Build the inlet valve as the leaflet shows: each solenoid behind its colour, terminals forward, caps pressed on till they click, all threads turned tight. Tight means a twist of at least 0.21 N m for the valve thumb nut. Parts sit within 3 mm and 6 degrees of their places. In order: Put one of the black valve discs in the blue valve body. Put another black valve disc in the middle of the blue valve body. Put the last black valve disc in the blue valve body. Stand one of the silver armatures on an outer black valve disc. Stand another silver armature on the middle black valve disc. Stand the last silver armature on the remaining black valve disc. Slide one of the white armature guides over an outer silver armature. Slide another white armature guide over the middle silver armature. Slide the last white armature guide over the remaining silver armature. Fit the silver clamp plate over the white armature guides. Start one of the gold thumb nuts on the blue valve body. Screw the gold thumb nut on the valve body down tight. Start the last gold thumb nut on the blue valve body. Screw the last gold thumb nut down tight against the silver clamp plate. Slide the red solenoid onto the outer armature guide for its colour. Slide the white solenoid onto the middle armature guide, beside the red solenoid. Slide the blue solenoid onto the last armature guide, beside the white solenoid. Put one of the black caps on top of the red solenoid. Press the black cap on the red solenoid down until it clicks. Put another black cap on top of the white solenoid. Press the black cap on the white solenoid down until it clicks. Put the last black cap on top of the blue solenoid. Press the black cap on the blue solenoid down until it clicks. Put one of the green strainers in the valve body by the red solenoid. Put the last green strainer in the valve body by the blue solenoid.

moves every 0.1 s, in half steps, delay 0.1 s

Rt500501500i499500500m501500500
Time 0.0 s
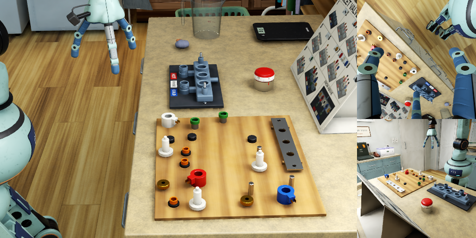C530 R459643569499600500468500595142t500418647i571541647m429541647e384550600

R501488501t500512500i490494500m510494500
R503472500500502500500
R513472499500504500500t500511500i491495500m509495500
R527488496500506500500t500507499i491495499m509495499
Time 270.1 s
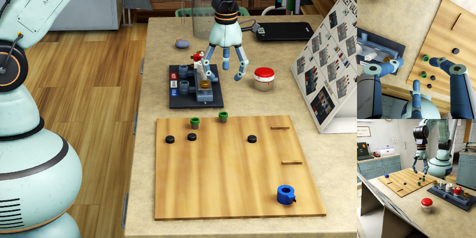C530 R533677610500600501483501402062t500461646i534520647m466520647e457576592

R534506381497558500500
R535506380499558499500
R532504380499558499500
R532504380499556501500
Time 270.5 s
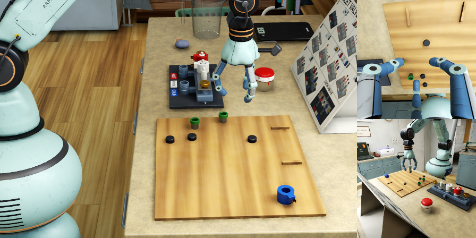C530 R541678584500600501442501419062t500461646i534520647m466520647e462577580

R534506381499556501500
R534506381499558499500
R534504381499558499500
R531504381500556500500
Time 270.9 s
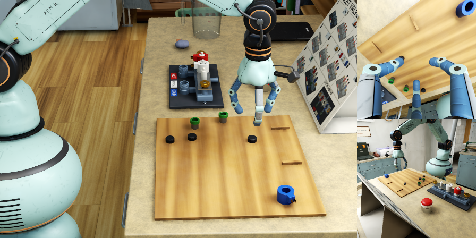C530 R548679558500600501412500452062t500461646i534520647m466520647e468581568

R532506380500554500500
R532508380497548500500
R534512384497536500500
R531522390499526499500
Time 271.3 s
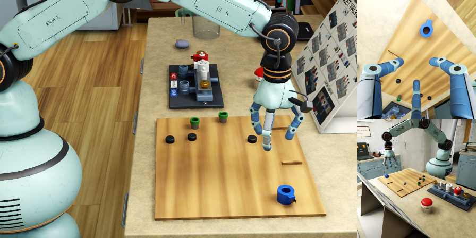C530 R556680531499600500401499488062t500461646i534520647m466520647e474590554

R524540414499514499500
R515554442
R508552472
R503540492
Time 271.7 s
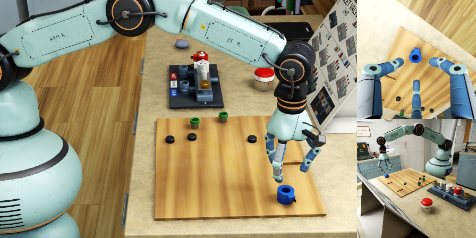C530 R560690515499600500400499497062t500461646i534520647m466520647e480604542

R500522500
hold
hold
hold
hold
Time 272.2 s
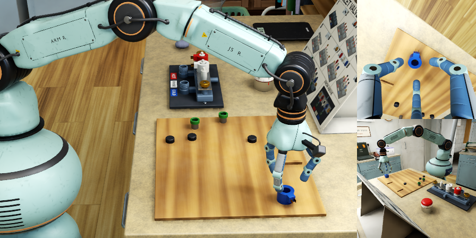C530 R560694514500600500400500497062t500461646i534520647m466520647e481607542

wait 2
R504516504t500504500i495497500m504497500
R506532506
R504540504t500504500m504497500
R504538501t500504500i495497500m504498500
